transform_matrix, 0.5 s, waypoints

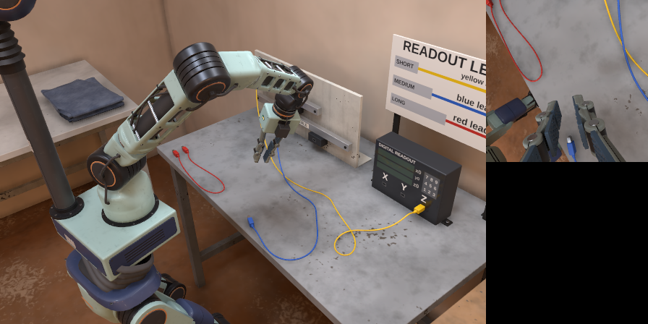R 432 -104 164, -9 41 -91, 82 -49 -30, 20. Base. Camera -382 -889 919, 56 60 -56, 69 -72 -8
matrix: 0.563 0.822 -0.090 0.432 0.775 -0.486 0.405 -0.104 0.289 -0.298 -0.910 0.164; gripper: 0.020
base: 0.000 0.000 0.000

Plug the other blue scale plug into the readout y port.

matrix: 0.420 0.877 -0.235 0.326 0.820 -0.255 0.512 -0.173 0.389 -0.408 -0.826 0.079
